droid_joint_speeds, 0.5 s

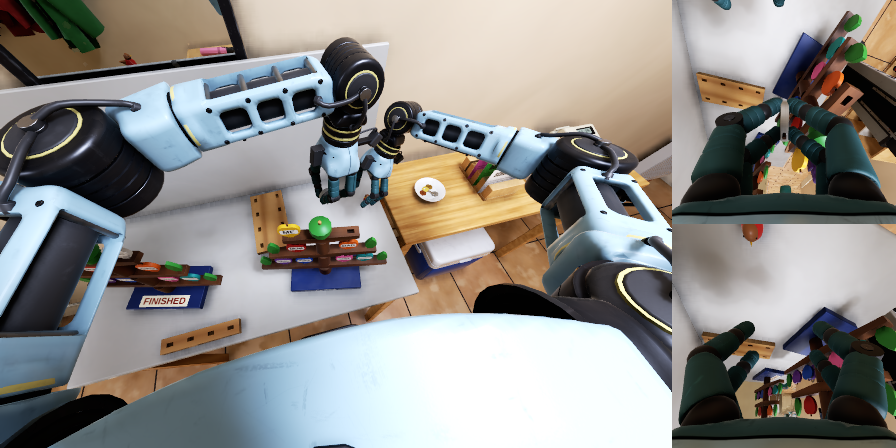R joints 70 50 -82 87 -78 75 13, 484 -181 150, -14 40 -91, -94 -33 0, 60, tips 19 -38 131, 19 38 131, -19 38 131, -19 -38 131. L joints 95 -4 -88 78 -84 102 -81, 402 -74 286, -4 17 -99, -96 -28 -1, 1, tips 19 9 130, 19 -8 130, -19 -8 130, -19 9 130. Torso joints 778. Base. Head -14 60. Camera 119 -18 660, 48 -12 -87, -24 -97 0

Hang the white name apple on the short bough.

[0.00, -0.01, 0.00, -0.01, 0.00, 0.00, 0.00, 0.46, 0.000, 0.000, 0.000, 0.000, 0.000, 0.000, 0.000, 0.000, 0.000, 0.000, 0.000, 0.000, 0.26, -0.12, -0.07, 0.34, 0.22, -0.14, -0.26, 1.00, 0.000, 0.000, 0.000, 0.000, 0.000, 0.000, 0.000, 0.000, 0.000, 0.000, 0.000, 0.000, -0.001, 0.000, 0.000, 0.000, 0.00, 0.00]
